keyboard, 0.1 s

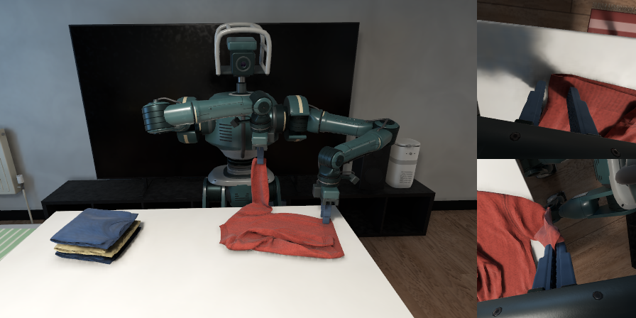R 72 335 943, 4 96 27, 11 -27 96, 3. L 282 506 852, 0 100 0, -10 0 -100, 30. Base. Camera 1373, 0 33 94, 100 1 0

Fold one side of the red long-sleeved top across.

R> x2 L> f1 s1 x6
